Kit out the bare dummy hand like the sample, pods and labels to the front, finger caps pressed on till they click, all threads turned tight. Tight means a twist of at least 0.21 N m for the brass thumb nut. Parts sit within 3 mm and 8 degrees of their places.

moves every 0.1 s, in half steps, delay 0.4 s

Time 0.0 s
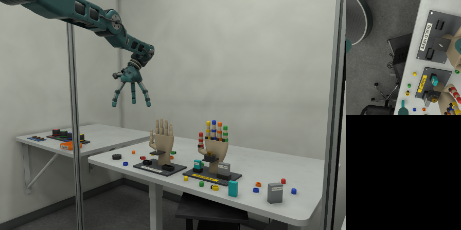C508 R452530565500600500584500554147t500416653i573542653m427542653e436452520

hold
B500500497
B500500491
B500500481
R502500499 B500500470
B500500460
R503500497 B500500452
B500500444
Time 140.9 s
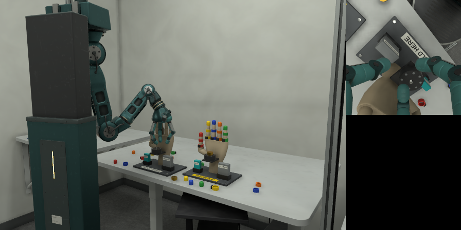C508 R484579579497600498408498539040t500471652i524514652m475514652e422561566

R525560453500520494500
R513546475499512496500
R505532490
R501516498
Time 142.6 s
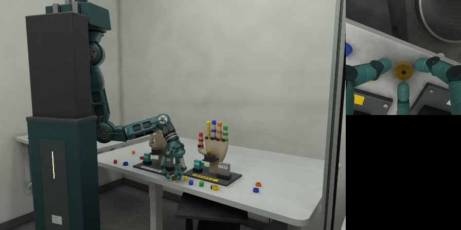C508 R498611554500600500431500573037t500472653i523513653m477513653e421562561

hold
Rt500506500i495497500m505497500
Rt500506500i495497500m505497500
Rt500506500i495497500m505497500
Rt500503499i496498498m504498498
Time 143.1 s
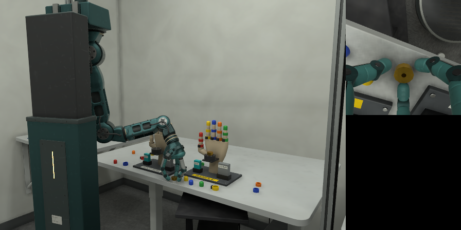C508 R498612554500600500431500573035t500474653i523513653m478513653e421562561

Rt500507496i489494494m510494494
Rt500512493i484491490m516491490
Rt500513493i483490490m517490490
Ri484491491m516491491
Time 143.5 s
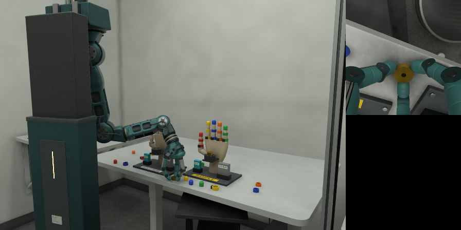C508 R498612554500600500431500573024t500480654i518511654m482510654e421562561

hold
hold
R500486500
R499470502500498500500
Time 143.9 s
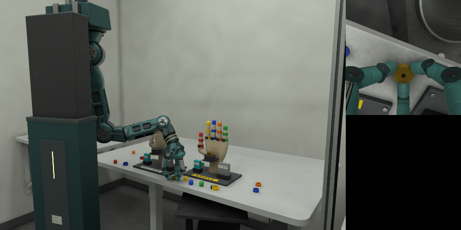C508 R498612554500600500431500573022t500481652i517510652m483510652e421562561

R489448512501494502500
R478432523499488504500
R463420544498476507500
R455416566498464507500
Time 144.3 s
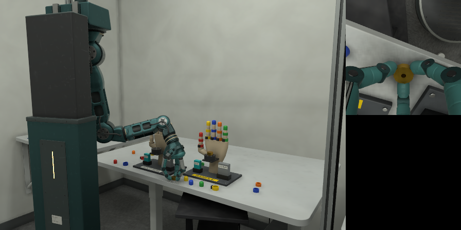C508 R498612554500600500431500573022t500481652i517510652m483510652e421562561

R453424587499452504500
R455434601499446502500
R455442601500448500500
R455446595501454498500
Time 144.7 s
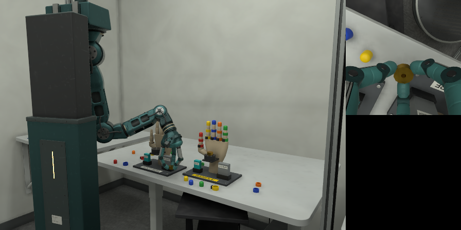C508 R494599559498600499425499566022t500481652i517510652m483510652e420562562

R462450576503464497500
R470456561506474498500
R480474544506484498500
R488496529504490501500
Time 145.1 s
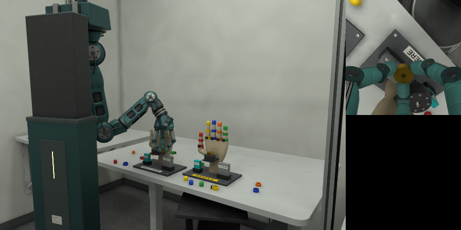C508 R484584578498600497407499536022t500481652i517510652m483510652e418562564

R494520514502496501500
R497536505
R498538501502500499500
R500530500
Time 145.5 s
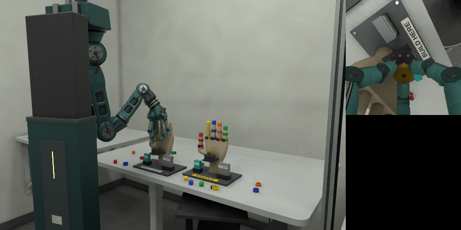C508 R478576591501600499401501517022t500481652i517510652m483510652e419562567

R500516500
hold
hold
hold
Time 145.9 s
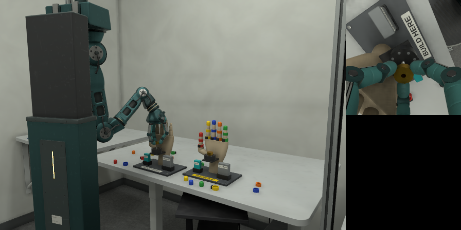C508 R477581593500600500401500515022t500481652i517510652m483510652e416562564

R500500500
R502502499
R502506499
R500508500
R500510500
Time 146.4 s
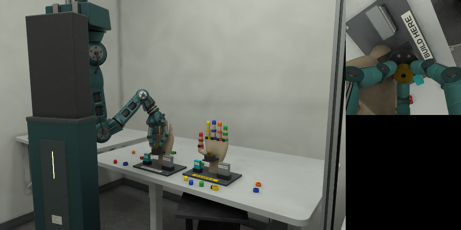C508 R477583593500600500401500515022t500481652i517510652m483510652e414562564

hold
R500502500
hold
hold
